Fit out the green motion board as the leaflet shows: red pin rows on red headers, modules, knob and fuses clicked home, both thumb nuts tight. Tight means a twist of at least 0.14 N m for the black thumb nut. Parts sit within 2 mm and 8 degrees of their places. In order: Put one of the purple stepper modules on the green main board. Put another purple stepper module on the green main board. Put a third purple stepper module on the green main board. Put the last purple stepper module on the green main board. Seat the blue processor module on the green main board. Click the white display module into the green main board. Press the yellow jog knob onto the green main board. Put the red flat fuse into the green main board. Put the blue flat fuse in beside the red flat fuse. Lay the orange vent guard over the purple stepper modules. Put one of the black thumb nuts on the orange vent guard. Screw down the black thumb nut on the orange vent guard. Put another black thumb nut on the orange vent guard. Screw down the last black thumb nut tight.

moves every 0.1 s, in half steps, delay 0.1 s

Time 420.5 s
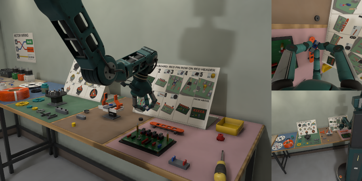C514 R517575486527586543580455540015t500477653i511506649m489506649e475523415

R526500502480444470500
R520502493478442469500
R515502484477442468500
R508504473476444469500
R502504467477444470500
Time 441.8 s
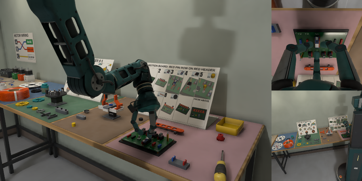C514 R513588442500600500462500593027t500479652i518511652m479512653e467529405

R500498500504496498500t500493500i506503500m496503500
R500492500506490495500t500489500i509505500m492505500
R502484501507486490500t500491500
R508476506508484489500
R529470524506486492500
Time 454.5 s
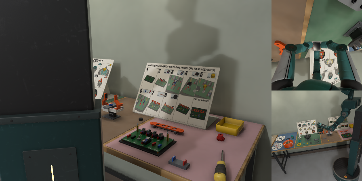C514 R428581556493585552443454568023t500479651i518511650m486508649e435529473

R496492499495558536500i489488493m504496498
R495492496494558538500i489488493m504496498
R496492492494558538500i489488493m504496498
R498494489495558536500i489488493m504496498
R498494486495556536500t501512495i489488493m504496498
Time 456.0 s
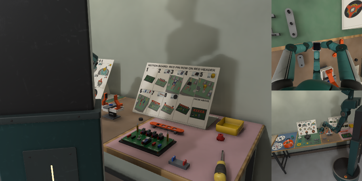C514 R426576541492589544597496524023t500479651i518511650m485509650e446539455

R500496453485560526500i489487493m503496499
R501496451485560524500t501511495i489487493m503496498
R501498451487556520500t501511495i489486493m503496498
R500498463492542514500t501511495i489486493m503496498
R501500476496528509500t501511495i489486493m503496499
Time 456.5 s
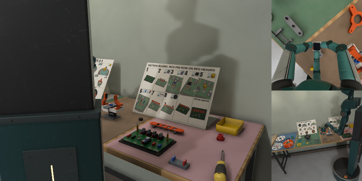C514 R427575528493593535593519469023t500479651i518511650m485509650e446544439

R501500488498514506500t501509496i491488494m500498500
Rt501507497i493491496m498499501
Rt501508497i493491496m498498500
Ri493491496m499498500
Rt501509496i493491495m500497499
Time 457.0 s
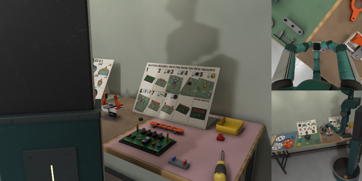C514 R427575525493594534587522456025t500479651i518511651m484509651e446545435

Rt501509496i493490495m500497499 B496500494
Rt501510496i492490495m501497499 B490500483
Rt501510496i492490495m501497499 B483500469
Rt501510496i492489495m501497499 B476501457
R504498495t501510496i491489495m501497499 B469501447
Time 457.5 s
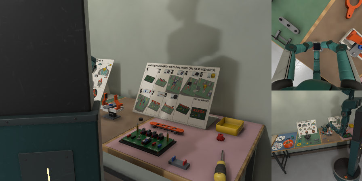C514 R433576522495594534585522452024t500479651i519511651m484509651e447545431

Ri491489495m501496499 B464502439
Rt501511495i491489494m501496499 B460502432
Rt501511495i490488494m502496499 B457503427
Rt501511495i490488494m501496499 B455503424
Rt501511495i490488494m501496499 B455503423
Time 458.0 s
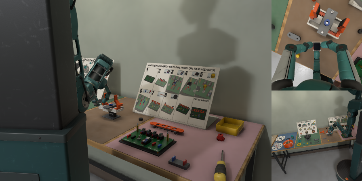C514 R461575503503594534572522434024t500479651i519511651m484509651e454545410

Rt501511495i490488494m501496499 B455503424
R500500500t501511495i490488494m501496499 B457503426
Rt501511495i490488494m501497499 B460503432
R499500502t501511495i490488494m501497499 B464502440
Rt501511495i490488494m501497499 B469502450
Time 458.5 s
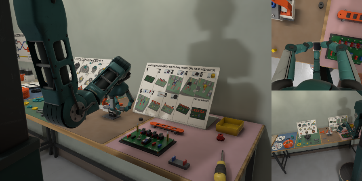C514 R488575471512594532551522417024t500479651i519511651m484509651e456545385

Rt501511495i490488494m501497499 B476502459
Rt501511495i490488494m501497499 B483501471
R499502504t501511495i490488494m501497499 B489501484
R498502506498500499500t501511495i490488494m501497499
Rt501511495i490488494m501497499
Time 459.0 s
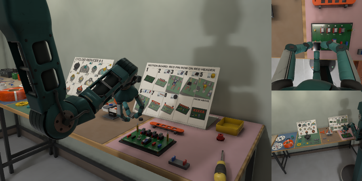C514 R498575453516594530539522410024t500479651i519511651m484509651e454545372

Rt501511495i490488494m501497499
Rt501511495i490488493m501497499
Rt501511495i490488493m501497499
Rt501511495i490488494m501497499
Rt501510495i490488494m501497499
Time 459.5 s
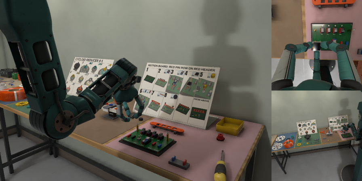C514 R497575453517594530539522410024t500479651i518511650m484509651e453545372

Rt501510496i490488494m501497499
Rt501510495i490488494m501496499
Rt501511495i490488494m500496499
Rt501511495i490488494m500496499 B500500500
R500502500496500502500t501510495i490488494m500496499
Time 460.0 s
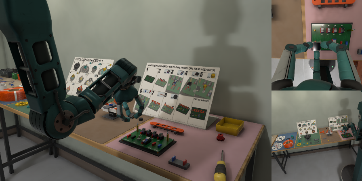C514 R497575453517594530539522410024t500479651i519511651m484509651e454545372

R500506500491500506500t501510496i490488494m501496499
R500512503483500510500t501510496i490488494m501496499
R500518503478498513500t501511495i490488494m501496499
R500524503474498515500t501511495i490488494m500496499
R502530501474498515500t501511495i490488494m500496499
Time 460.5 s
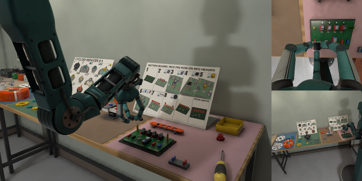C514 R497578453511598519538513408024t500479651i518511651m484509650e458544377

R500536500476498515500t501511495i489487493m501496499
R500540500482500511500t501511495i489487493m501496499
R499538502491500506500t501511495i490487493m501496499
R499532502t501511495i490487493m501496499
R498526499500500500500t501511495i490487493m501496499
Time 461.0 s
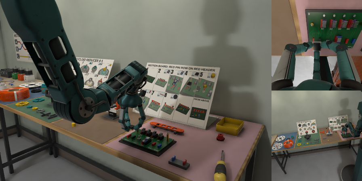C514 R497588453500600500538500408024t500479651i518511651m484509650e463541385

R501520498t501511495i490487493m501496499
R500510500t501511495i490487493m501496499
Rt501511495i490487493m501496499
Rt501511495i490487493m501496499
Rt501511495i490487493m501496499
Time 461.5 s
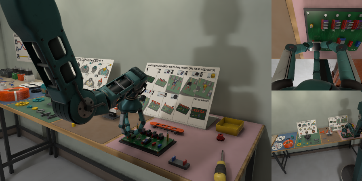C514 R497592453500600500538500408024t500479651i518511650m484509650e463541385

Rt501511495i490487493m501496499
R501500498t501511495i490487493m501496499
R501502498t501511495i490487493m501496499
R500504500t501511495i490487493m501496499
R500504500500498500500t501511495i490487493m501496499
R500504500t501511495i490487493m501496499
R500504500t501511495i490487494m501496499
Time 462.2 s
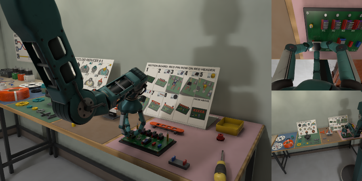C514 R497593453500600500539500408024t500479651i518511650m484509650e463541385

R500506500t501511495i490487494m501496499
Rt501510496i490487494m501496499
R500504500t501511495i489487493m501495499
Rt501512495i489487493m502495499
Rt501512495i489487493m501495499
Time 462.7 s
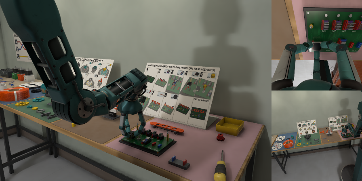C514 R497593453500600500539500408024t500479651i518511650m484509650e463541385

Rt501511495i489487493m501495499
Rt501507497i492492496m501497499
Rt500502499i498498499m500499500
Rt500499500i501500500m499500500
Rt500499500i501501500m499501500
Rt500499500i501501500m498501500
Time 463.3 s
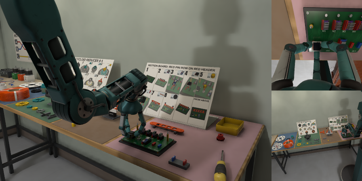C514 R497594453500600500539500408026t500477651i520511651m484509651e463541385

hold
R500498500
R500488500
R502480501
R505480504
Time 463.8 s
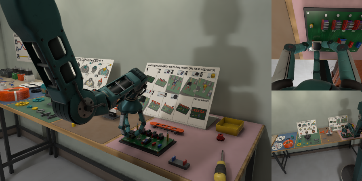C514 R497592453500600500539500408029t500476651i521512651m483510651e463541385

R505484506
hold
hold
Rt500499501i502501502m497502502
Rt500502501i499499502m501500502
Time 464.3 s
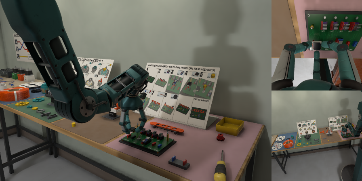C514 R498590454500600500539500408029t500476651i521512651m482510651e464541386

Rt500503501i498499501
Rt500504500i496497500m504498500
Rt500505500i495497500m505497500
Rt500505500
Rt500505500i495497500m504498500
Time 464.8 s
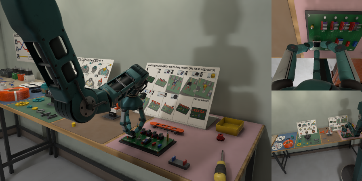C514 R498590454500600500539500408021t500481652i517510653m485509653e464541386

Rt500505500i495497500m505497500
Rt500505500i495497500
Rt500505500i495497500m505497500
Rt500503500i497498500m505497500
Rt500500499i499499499m505497500
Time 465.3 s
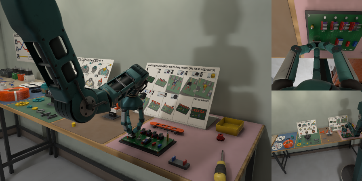C514 R498590454500600500539500408008t500487653i513507654m491505653e464541386

R500500500t500504498i494496497m504498498
Rt500517491i477487485m518490486
Rt500529482i465480470m530483471
Rt500535475i459476460m531482466
Rm522487475
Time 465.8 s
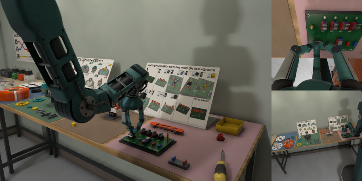C514 R498589453500600500539500408012t500487653i512507654m513492637e464541386

R500506500m503498499
R500512500m493504513
R500518500m493504512
R498524499m498501503
R498528499m503498495
